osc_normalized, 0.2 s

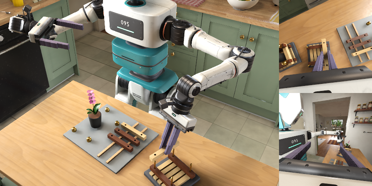R 412 -54 382, -37 93 -7, 93 35 -13, 128. L 489 458 118, 33 -9 -94, -26 -97 1, 17. Base. Camera 1130 837 952, -62 -48 -61, -61 80 -1

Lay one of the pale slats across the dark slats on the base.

[0.000, 0.000, 0.000, 0.000, 0.000, 0.000, -1.00, 0.001, -0.002, -0.023, 0.000, 0.000, 0.000, 1.00, 0.000, 0.000, 0.000]
